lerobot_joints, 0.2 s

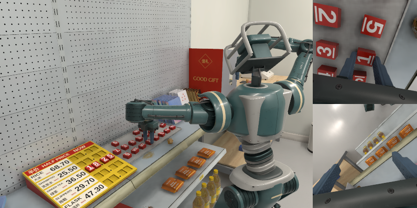R joints -17 136 49 106 139 -96 46, 347 -231 1262, 0 0 -100, 0 100 0, 110. L joints 108 74 -120 108 -89 76 -26, 409 379 948, 1 0 -100, -86 -51 -1, 35. Torso joints 427. Base. Camera -777 798 1561, 89 -35 -30, -38 -92 -4
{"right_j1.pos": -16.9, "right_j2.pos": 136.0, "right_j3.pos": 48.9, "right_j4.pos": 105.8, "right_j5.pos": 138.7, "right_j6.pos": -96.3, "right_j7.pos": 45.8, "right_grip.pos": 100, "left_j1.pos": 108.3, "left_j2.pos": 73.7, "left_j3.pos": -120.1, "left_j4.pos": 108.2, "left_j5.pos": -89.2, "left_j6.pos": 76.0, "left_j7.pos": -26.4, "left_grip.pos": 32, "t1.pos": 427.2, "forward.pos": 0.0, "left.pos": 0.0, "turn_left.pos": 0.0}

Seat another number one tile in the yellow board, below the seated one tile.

{"right_j1.pos": -16.8, "right_j2.pos": 135.9, "right_j3.pos": 48.9, "right_j4.pos": 105.9, "right_j5.pos": 138.7, "right_j6.pos": -96.3, "right_j7.pos": 45.8, "right_grip.pos": 100, "left_j1.pos": 109.6, "left_j2.pos": 74.6, "left_j3.pos": -119.2, "left_j4.pos": 108.8, "left_j5.pos": -88.6, "left_j6.pos": 78.1, "left_j7.pos": -26.7, "left_grip.pos": 22, "t1.pos": 427.2, "forward.pos": -0.1, "left.pos": -0.1, "turn_left.pos": 0.0}
